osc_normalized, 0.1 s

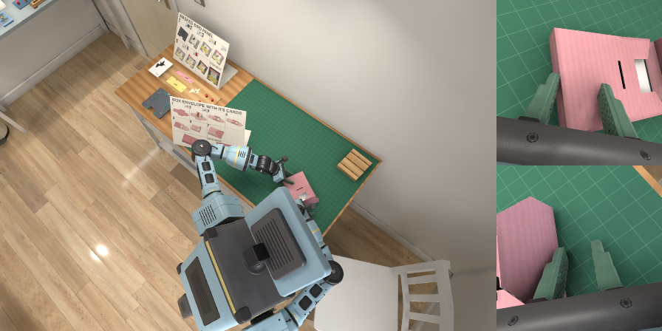R 490 146 844, 60 -1 -80, 0 -100 1, 28. L 483 340 854, 59 -40 -71, -33 -91 24, 45. Base. Camera 113 -145 2399, 12 39 -91, 91 -42 -6

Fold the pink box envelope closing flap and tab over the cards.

[0.000, 0.021, 0.009, 0.000, 0.000, 0.000, 0.46, 0.000, 0.000, 0.000, 0.000, 0.000, 0.000, 0.21, 0.000, 0.000, 0.000]
